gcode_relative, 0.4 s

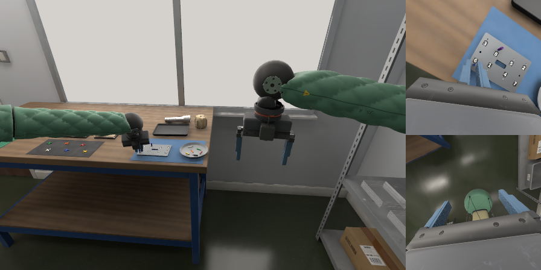R 639 -49 231, 0 0 -100, 0 -100 0, 110. L 904 472 32, 45 21 -87, 41 -91 -1, 13. Camera 153 20 549, 87 17 -47, 19 -98 0

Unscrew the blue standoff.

T1 G91 G1 X0.0 Y0.4 Z0.0
T2 G91 G1 X-0.3 Y2.5 Z-0.4 A0.2 B-0.1 C-31.2 S13.2
